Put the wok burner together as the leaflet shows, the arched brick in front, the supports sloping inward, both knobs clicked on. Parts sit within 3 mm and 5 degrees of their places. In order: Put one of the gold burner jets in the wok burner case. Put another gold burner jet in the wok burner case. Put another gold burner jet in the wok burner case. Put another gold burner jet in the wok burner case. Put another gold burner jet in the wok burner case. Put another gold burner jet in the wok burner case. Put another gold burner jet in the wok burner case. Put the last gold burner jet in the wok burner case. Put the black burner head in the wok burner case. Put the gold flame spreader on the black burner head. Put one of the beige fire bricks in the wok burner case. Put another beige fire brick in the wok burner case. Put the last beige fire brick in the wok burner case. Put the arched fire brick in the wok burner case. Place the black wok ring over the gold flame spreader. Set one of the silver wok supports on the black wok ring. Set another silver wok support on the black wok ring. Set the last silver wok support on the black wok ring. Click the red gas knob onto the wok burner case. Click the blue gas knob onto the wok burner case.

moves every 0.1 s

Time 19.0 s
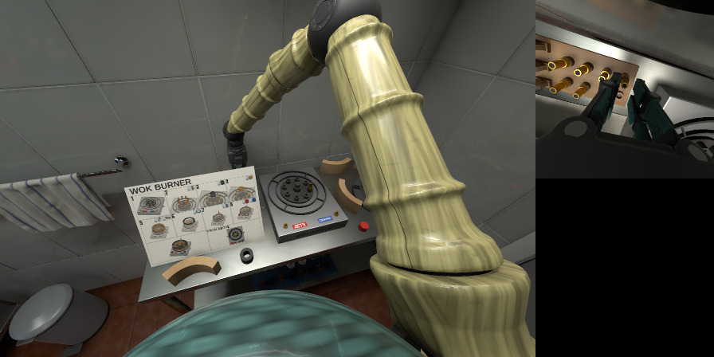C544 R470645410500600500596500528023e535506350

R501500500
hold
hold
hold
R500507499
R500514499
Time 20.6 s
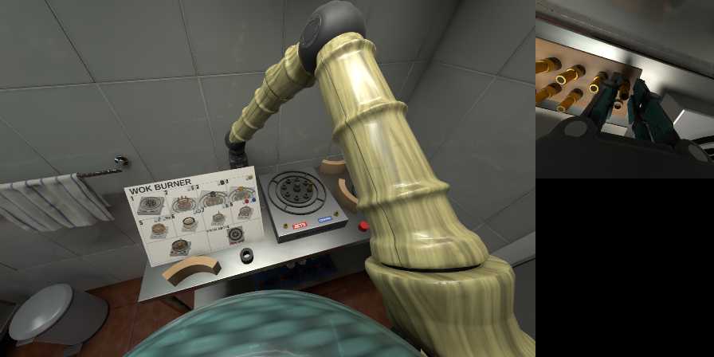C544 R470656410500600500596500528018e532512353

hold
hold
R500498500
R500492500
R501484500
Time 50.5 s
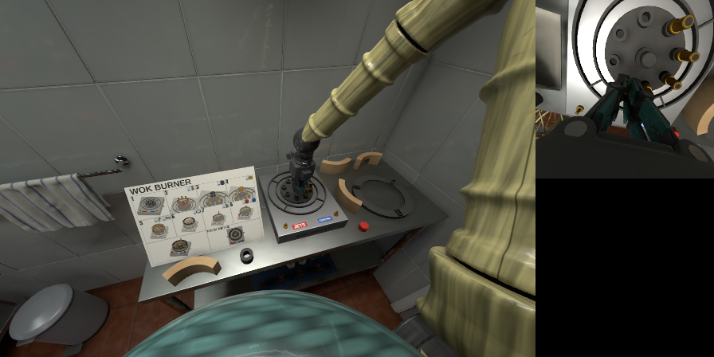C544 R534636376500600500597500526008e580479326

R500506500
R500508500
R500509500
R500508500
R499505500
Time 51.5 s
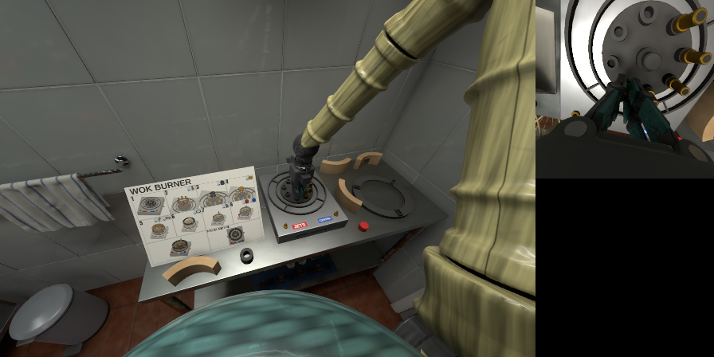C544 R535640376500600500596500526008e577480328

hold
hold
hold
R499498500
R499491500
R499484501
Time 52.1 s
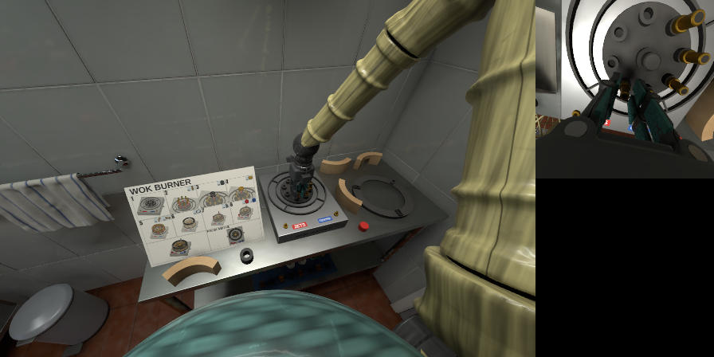C544 R535639376500600500597500526023e578480327

R496481504
R490482510
R479490521e497506508
R470499532
R463504540
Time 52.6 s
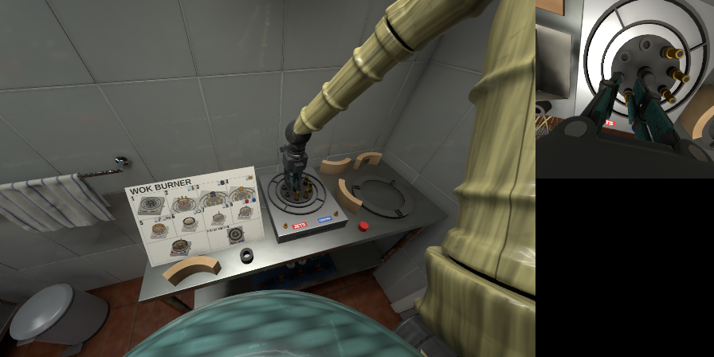C543 R526632385500600500597500526023e576481329

R459506543500499500500
R457506543e475526529
R456506543
R453506539
R448506531
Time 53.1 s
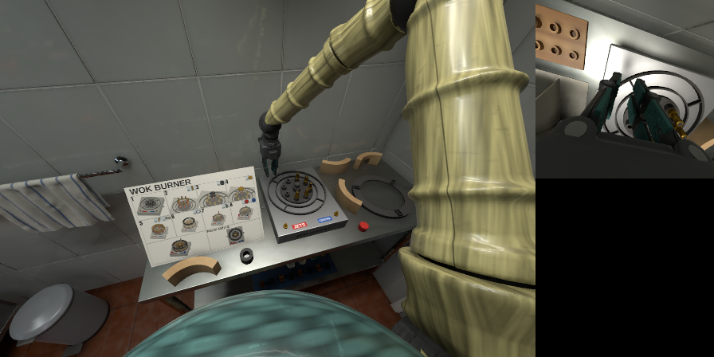C544 R503635408500600500596500527023e560494344

R441505518501499501500
R439505505e459516510
R440506494e458512504
R442506487e457509500
R444505484500500500500e459507498
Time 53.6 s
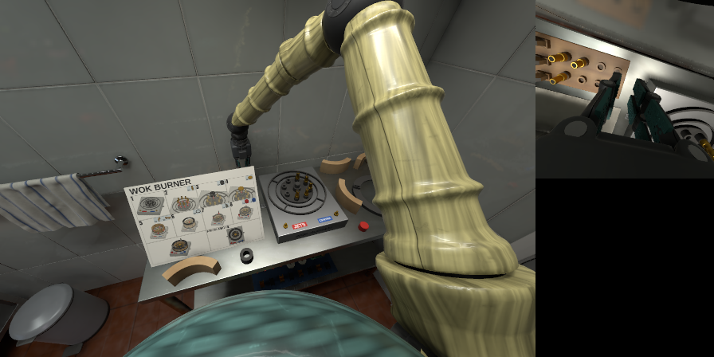C544 R471638410500600500596500528023e538502348

R448505485e462508498
R457507488e469509498
R468508491e476509499
R481510494
R490510497
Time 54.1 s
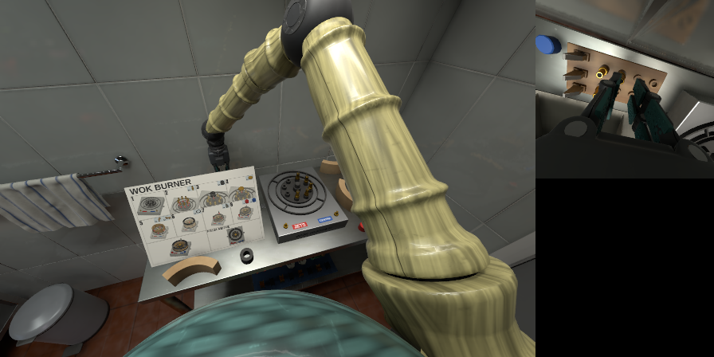C544 R451643405501600500596500528023e522507348

R495509499
R499506500
hold
hold
hold
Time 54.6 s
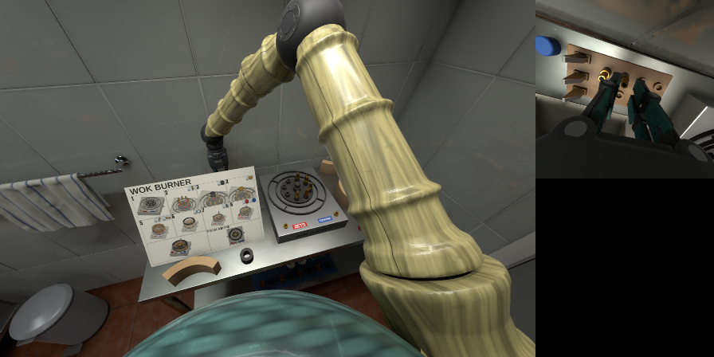C544 R450645404500600500596500528023e521509348

hold
hold
R500507500
R500514500
R500520500
R500521500
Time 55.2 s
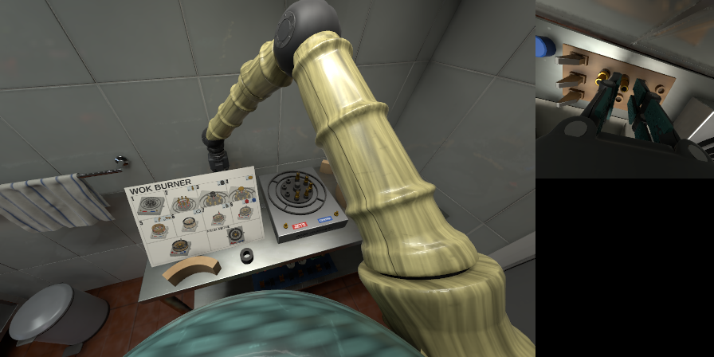C544 R450651404500600500596500528023e519512349

R500517499
R500511499
hold
R500501500
hold
hold
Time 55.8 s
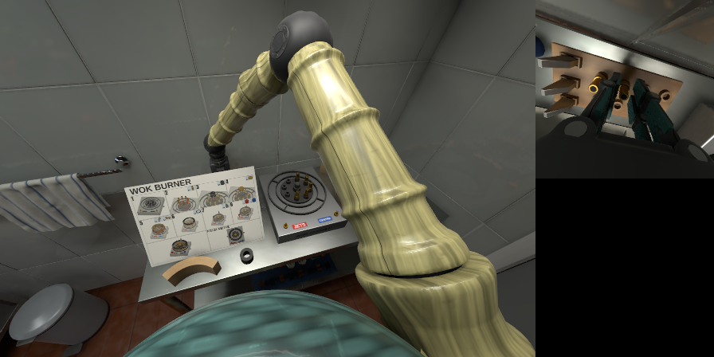C544 R450656404500600500596500528023e518515351

R500500500500500500477
hold
hold
hold
R500495500
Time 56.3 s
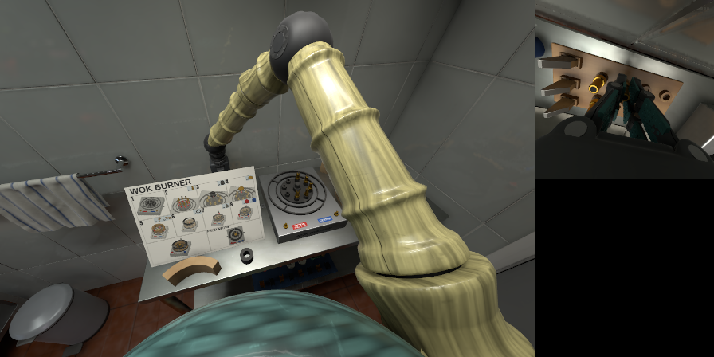C544 R450656404500600500596500528008e518515351

R500488499
R506482501e510489497
R516480504e519487498
R530480508e528485499
R545482512e537484501
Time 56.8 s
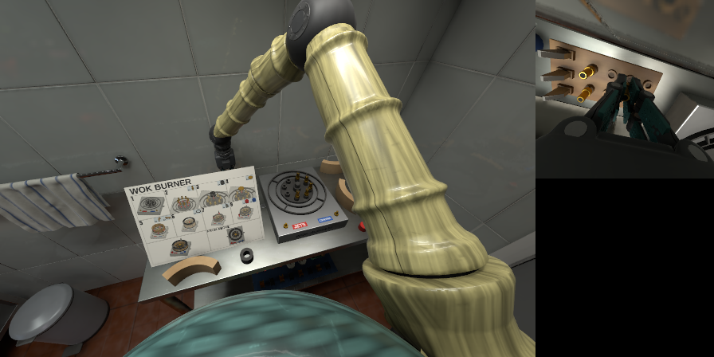C544 R459646407500600500596500528008e525509349

R556484515500500500500e544485502
R560485517e546487500
R560486514e546488498
R560485511e546487495
R563485503e547484491
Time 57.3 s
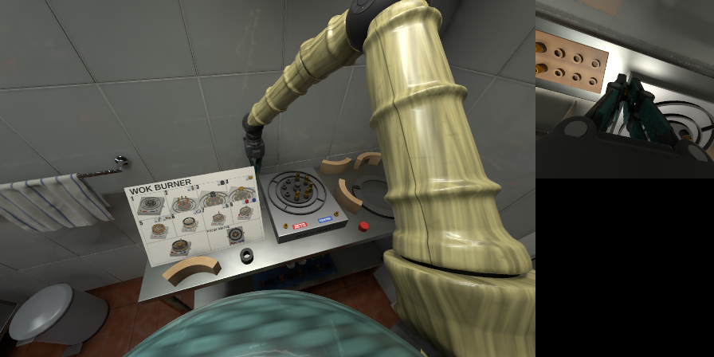C544 R492639414499600500596500528008e550501349

R562485494e546482487
R559485486500501499500e543479482
R555486480500502499500
R547489479
R538492482
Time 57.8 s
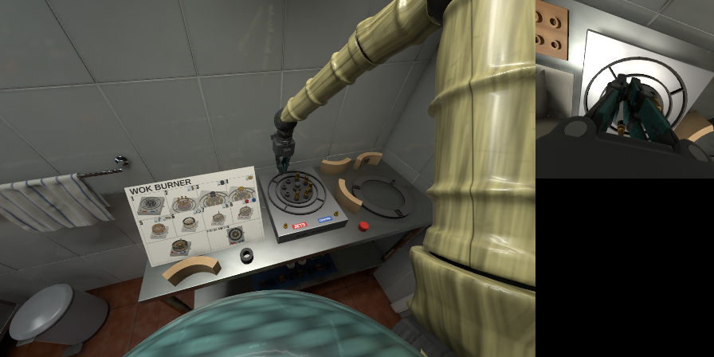C543 R521632405500600501597500526008e573490339

R527498487
R516505492
R508508496
R502507498
R500504499
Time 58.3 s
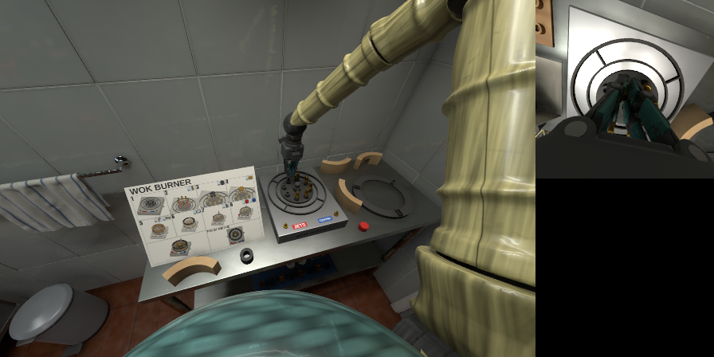C544 R528634402500600500597500526008e578489337

R499501500
hold
hold
R499500500
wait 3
R500501500
R500503500
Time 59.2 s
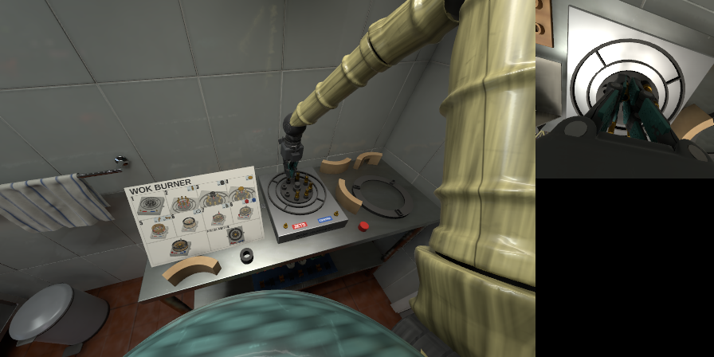C544 R528635402500600500597500526008e578489337

R500505500
R500507500
R500508500e501506505
R500509499
R500508499
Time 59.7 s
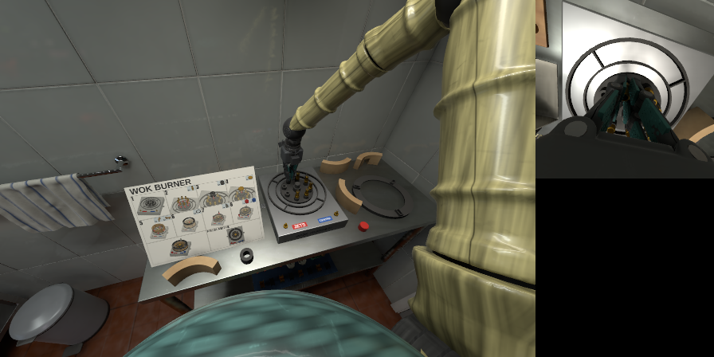C544 R528639402500600500597500526008e577491339

R500505500
R499502500
hold
hold
hold
R500500500500500500515
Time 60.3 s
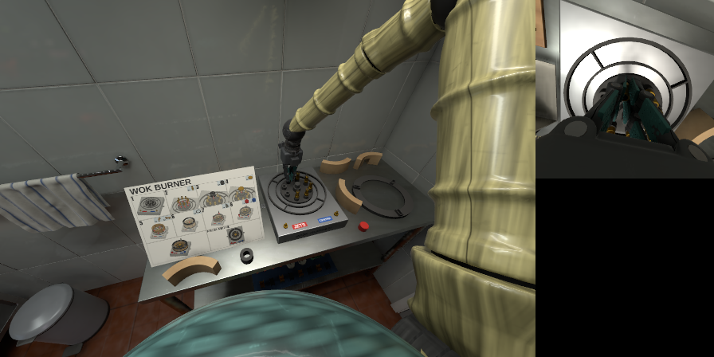C544 R528640402500600500597500526008e577492340

hold
hold
hold
R500495500
R500487500
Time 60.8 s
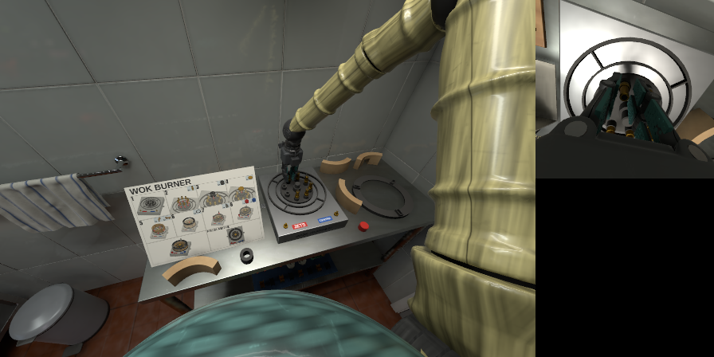C544 R528640402500600500597500526023e577492340

R496481500500501500500
R490480500500502500500
R478486501500506500500
R463495503500514500500
R451502504499520500500e452501507
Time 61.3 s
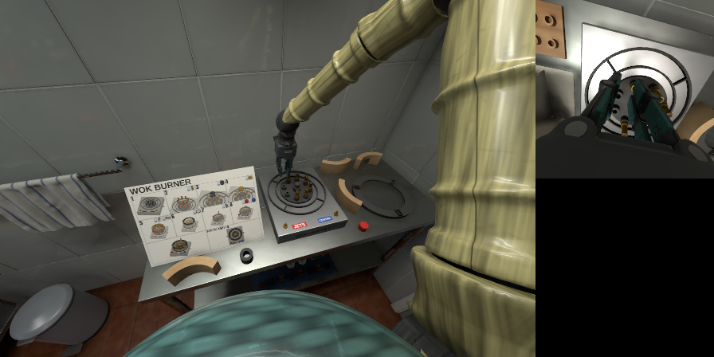C544 R518632403500600500599500515023e569488337

R442506503500524500500e445503507
R439506499500520500500e444505505
R439506493e449506503
R440506489e456506501
R440507485e457507499
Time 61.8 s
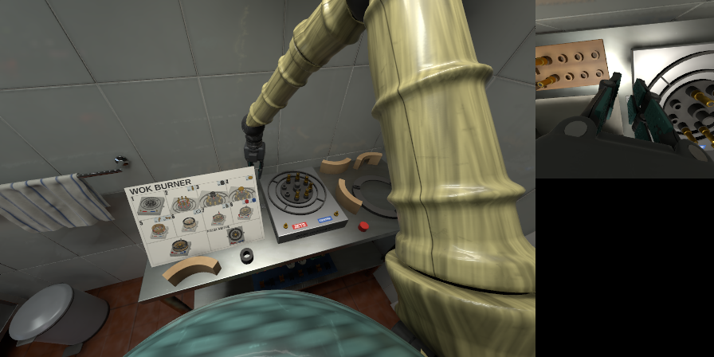C544 R487635402500600500599500489023e541491340

R440507484e457508497
R440506484e457509496
R443506484e460509496
R447506485e463510496
R453507487e468511496
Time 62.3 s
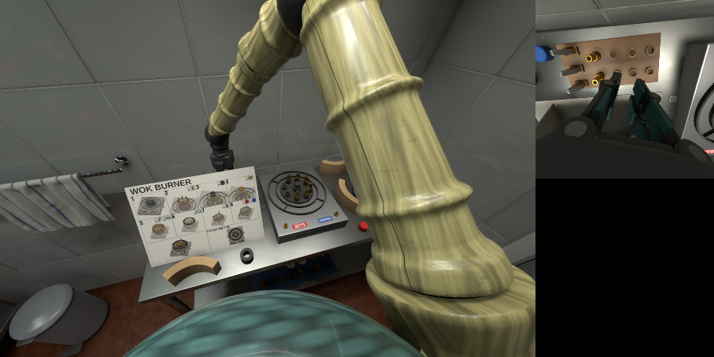C544 R455639393500600500599500489023e518496337

R464508490e475511498
R475509493e482510500
R486510496e488508501
R494510498e494506502
R498507499e498504502
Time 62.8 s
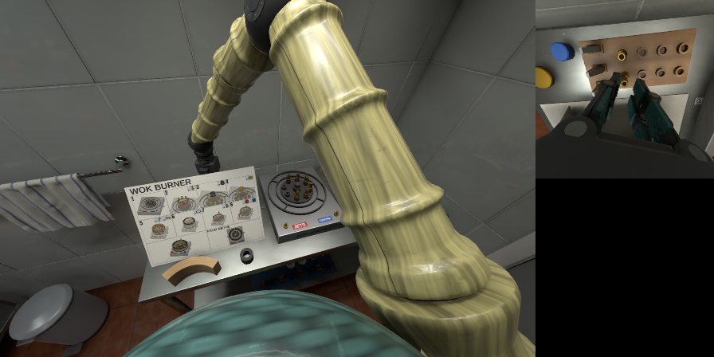C544 R443644390500600500599500489023e508501337

R500504499
hold
R501500500
R501500501500501500500
hold
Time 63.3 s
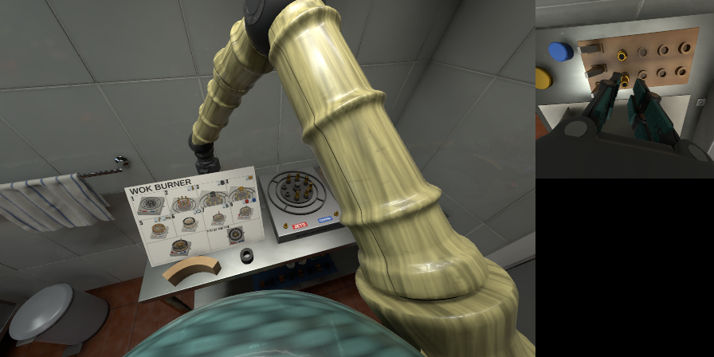C544 R443645390500600500599500489023e508501338

hold
hold
R500507500
R500514501
R500520501
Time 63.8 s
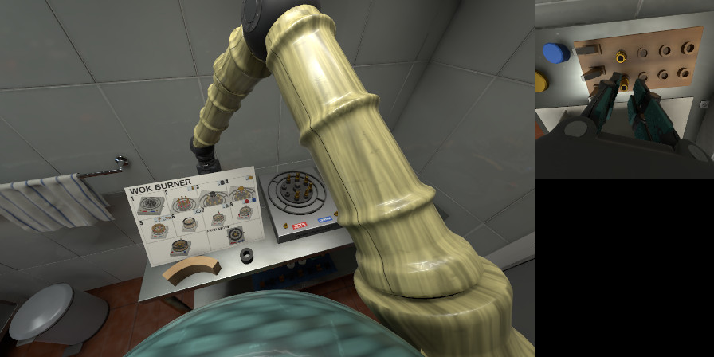C544 R443649390500600500599500489023e507503339

R500521500
R500516499
R500511500
R500505501
hold
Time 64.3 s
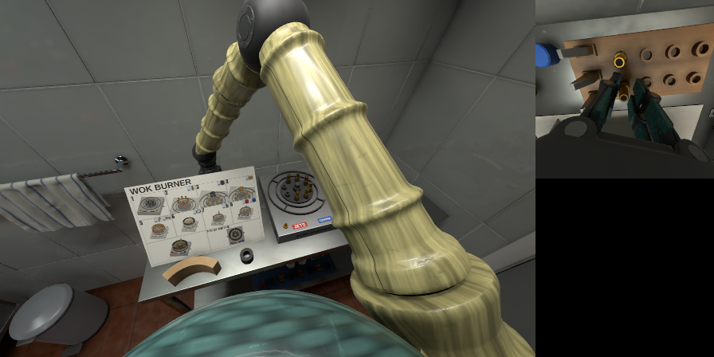C544 R443656390500600500599500489023e505508341

hold
hold
R500500499500500500477
hold
hold
hold
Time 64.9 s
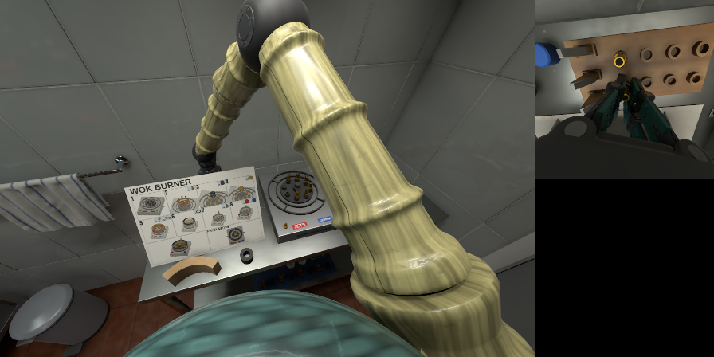C544 R443656390500600500599500489008e505508341

hold
hold
R500496500
R500489500
R505483501
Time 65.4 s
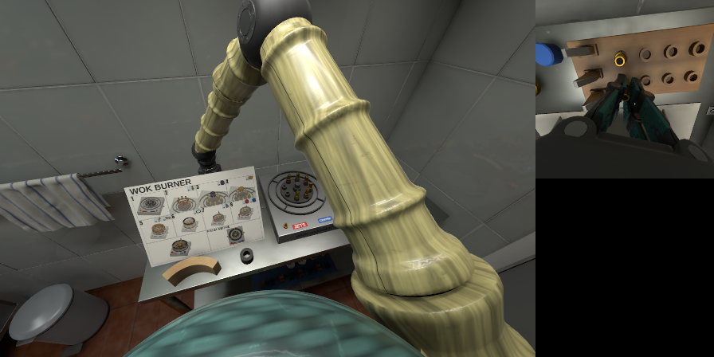C544 R443653390500600500599500489008e505506340

R514480504
R528481507e527485502
R543483512e537484504
R553486515e542485505
R557487515e543486504
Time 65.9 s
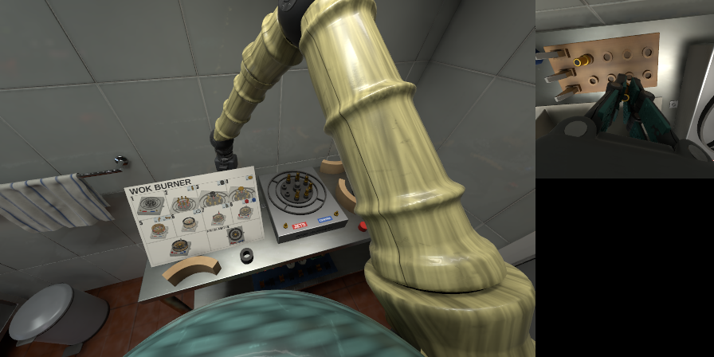C544 R464644396499600500599501489008e520498340

R558487515e544486503
R559487516e544488502
R559487513e544488499
R560487506e544486495
R558487495500501499500e541482489
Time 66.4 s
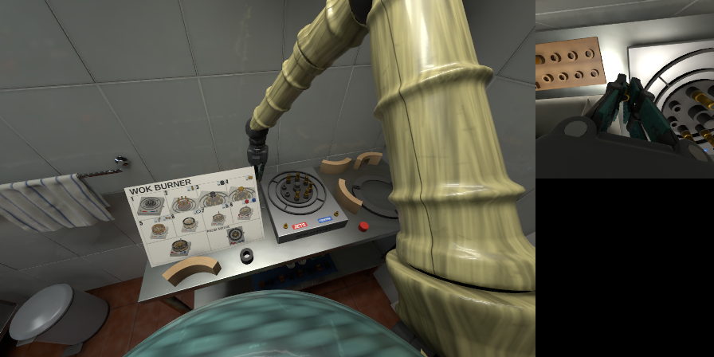C544 R496637401499600500599501488008e545491340

R556486483500504499500
R550487472500507499500
R543488466500508499500
R535490467500508499500
R528494473499506499500
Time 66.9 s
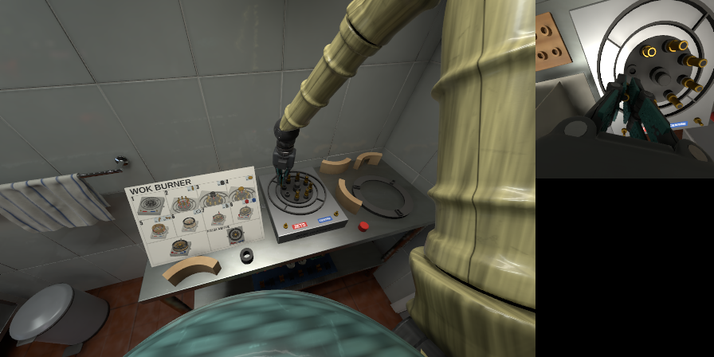C543 R520631386500600501597501476008e560478328

R520500481499504499500
R512507489
R505508495
R501506498
R500504499
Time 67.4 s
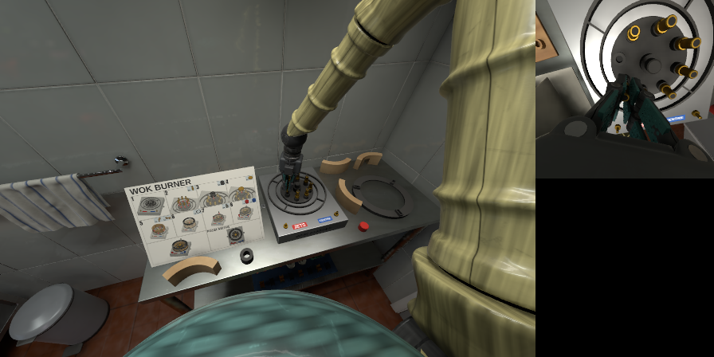C544 R525634382500600500596500474008e561476326

Re504502502
hold
hold
hold
R498499500
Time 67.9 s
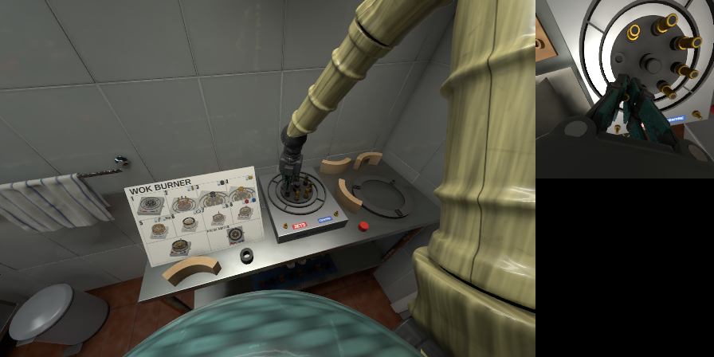C544 R525634382500600500596500474008e562477327

hold
hold
R501500499
R501501499
R500502500
R499504501
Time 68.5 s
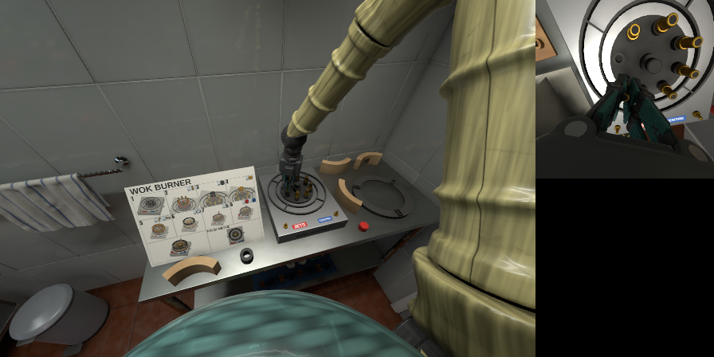C544 R525635382500600500597500474008e562477327

R499506500
R500507500
R500508500
R500508500
R500507500
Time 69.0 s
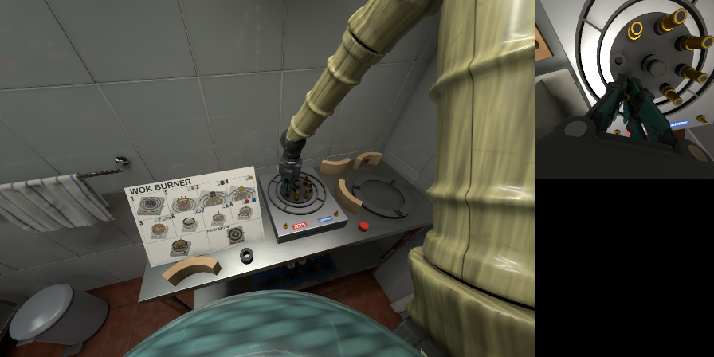C544 R525639382500600500597500474008e560479329

R500504499
hold
R500500500
hold
hold
R499500500500500501515
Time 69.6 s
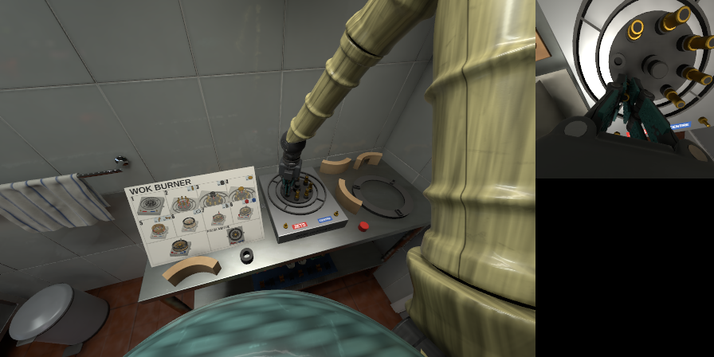C544 R525640382500600500597500474008e560480330

hold
R500500499500500500500
hold
R499494500
R500485500
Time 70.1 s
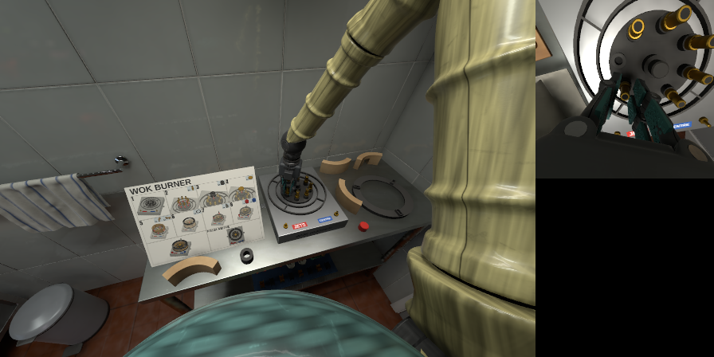C544 R525639382500600500597500474023e561479330

R497480503500499500500
R492480510500498500500
R482487522500494500500
R471497536500487500500
R463505545500482500500e494528530
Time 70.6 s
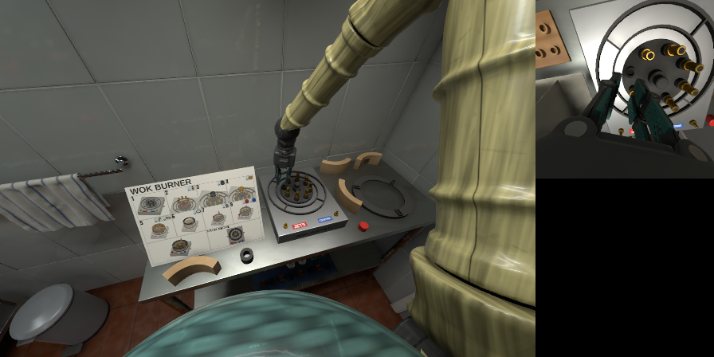C543 R517632391500600500599500484023e561480331

R459507549500480500500e492534534
R454507546500481500500e484534532
R447506537501485500500e474531527
R439506524501491501500
R436506507
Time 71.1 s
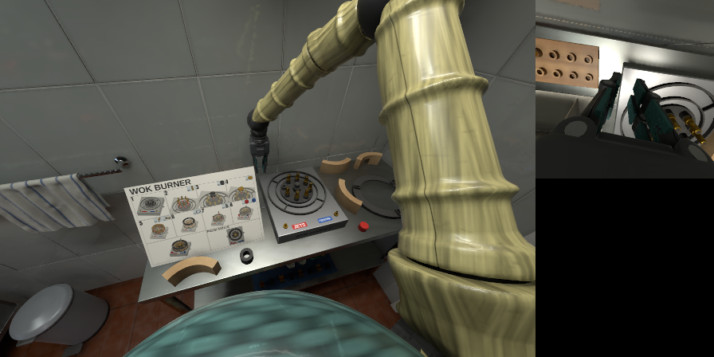C544 R491636412500600499599500513023e550497346

R434506493501499500500
R434506485e452509498
R435506482
R439506483
R444507484
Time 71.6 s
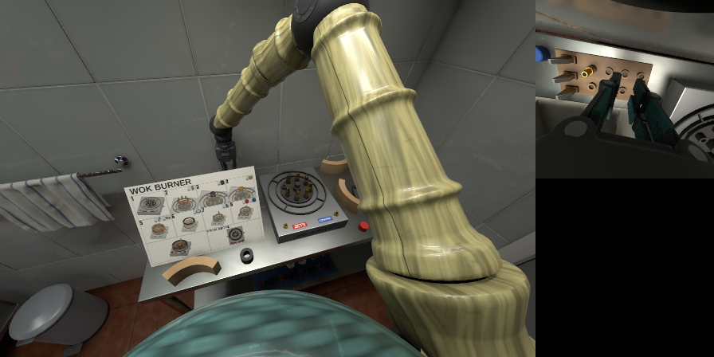C544 R456639406501600500599499514023e524503345

R452508486
R466509490e479511500
R481510495e489510503
R492511498e494508503
R497508499e497505502
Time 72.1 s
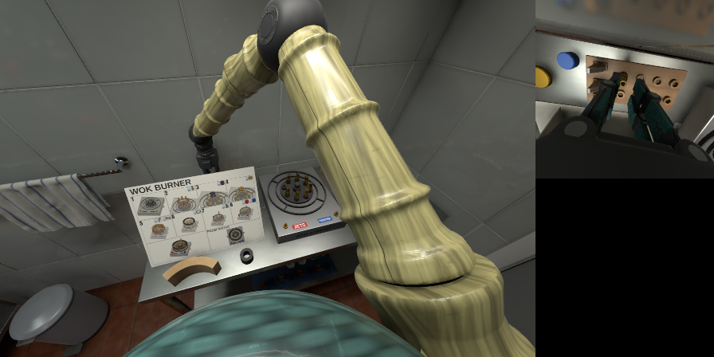C544 R440644402501600500599499514023e512509345

R499504500e500502501
hold
hold
R501500500
hold
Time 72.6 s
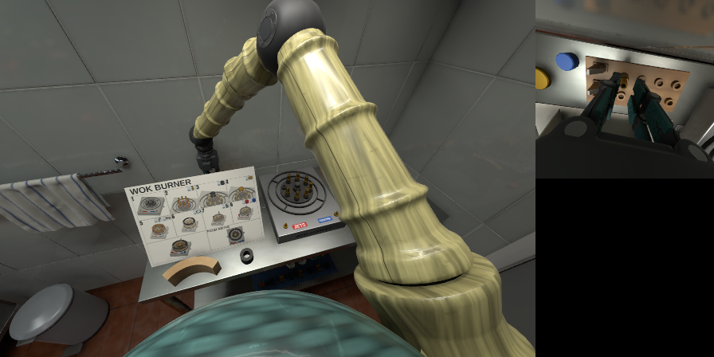C544 R440646402500600500599500514023e512510346

hold
R500507499
R500514499
R500520499
R500521500
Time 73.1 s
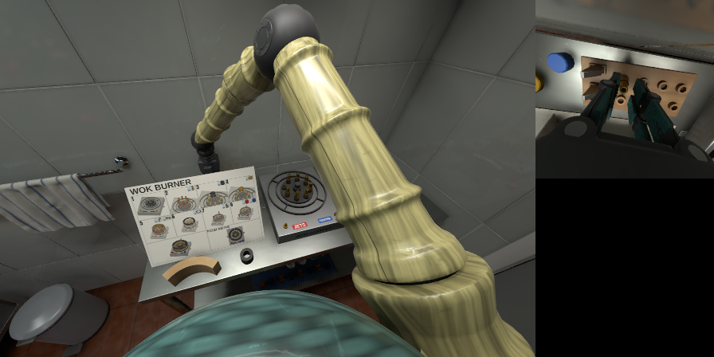C544 R440652401500600500599500514023e511513347

R500517500
R499511500
R499505499
hold
hold
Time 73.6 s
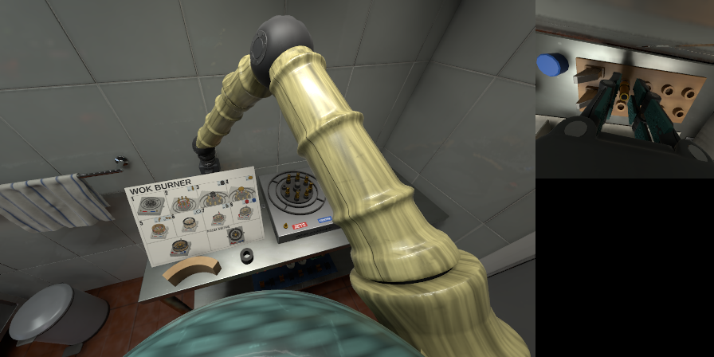C544 R440656401500600500599500514023e509516348

hold
R500500500500500500477
hold
hold
hold
R500498500
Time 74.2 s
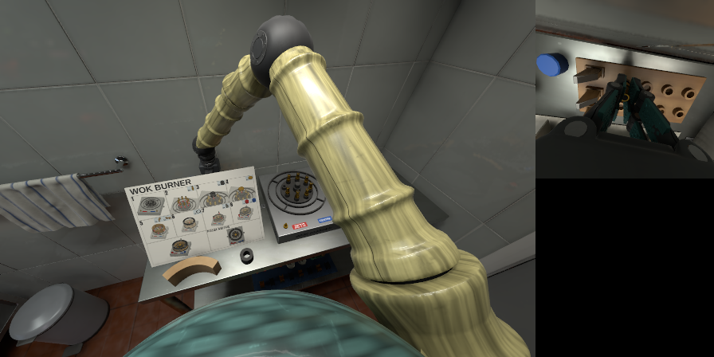C544 R440656401500600500599500514008e509516348

R500493500
R502486500
R510481502
R521480505
R536482510
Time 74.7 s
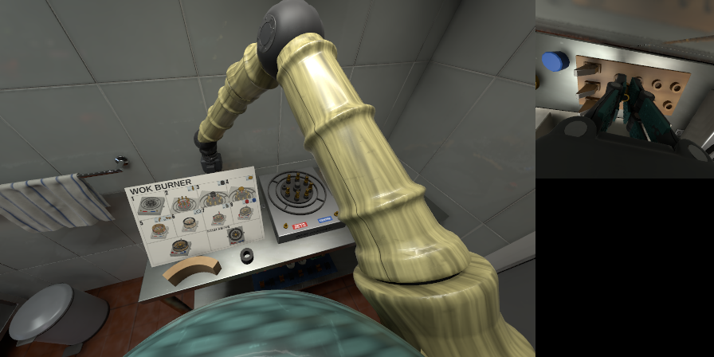C544 R444649403500600501599500515008e513510347

R548485513e540485505
R556486515
R559487516
R559487516500500500500
R559486515e546489500
